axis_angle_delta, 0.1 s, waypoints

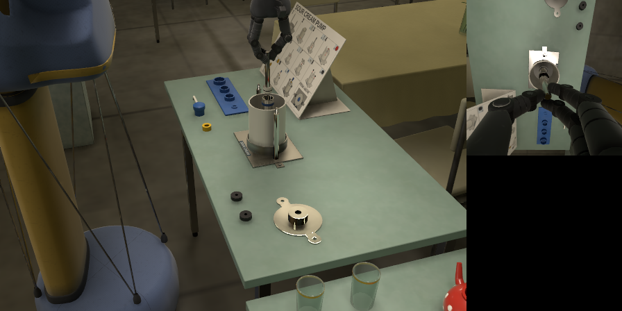R 610 -158 304, -4 -1 -100, -99 -14 4, 0, tips 0 -11 176, 15 15 178, -15 4 176. Base. Camera 336 -1520 876, 10 83 -55, 99 -14 -3

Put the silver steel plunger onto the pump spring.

position: 0.0 -0.2 -0.6; thumb: 0.0 0.7 -0.2; index: 0.0 -1.2 -0.4; middle: 0.0 0.0 0.0
base: 0.1 0.0 0.0
